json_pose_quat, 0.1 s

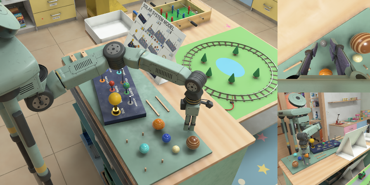R 697 -433 50, 0 0 -100, -71 -70 0, 38. Base. Camera -17 -914 1029, 48 55 -69, 75 -66 0
{"arm": {"position": [0.697, -0.433, 0.050], "rotation": [0.000, 0.922, -0.387, 0.001], "gripper": 0.038}, "base": [0.000, 0.000, 0.000]}

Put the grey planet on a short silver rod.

{"arm": {"position": [0.697, -0.432, 0.034]}}
